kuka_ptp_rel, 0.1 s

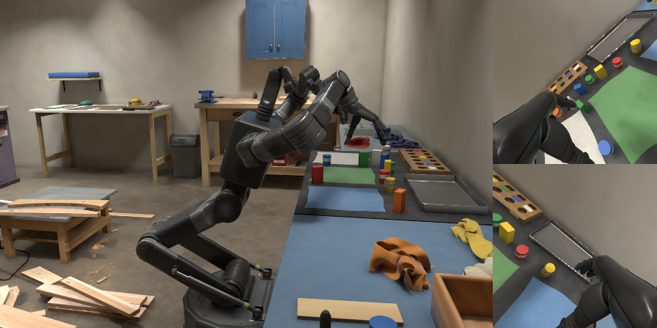R joints 137 52 -77 117 -91 98 -116, 484 -195 193, 0 0 -100, 100 0 0, 96, tips 15 -12 123, 21 106 124, 4 106 125, -13 107 122, -28 104 102. L joints 152 63 -80 129 106 -96 61, 381 210 206, 0 0 -100, -99 15 0, 96, tips 15 9 124, 23 -100 126, 6 -104 125, -10 -40 66, -21 -39 60. Torso joints 101. Base. Camera 320 -1647 459, -17 96 -24, 99 17 -2

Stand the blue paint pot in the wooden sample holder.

L: PTP_REL {A1 -1.19, A2 1.44, A3 0.49, A4 0.55, A5 0.19, A6 1.71, A7 -3.73}
L: GRIP(94.7)
L: SET_thumb({thumb_x 0.0, thumb_y -0.5, thumb_z 1.2})
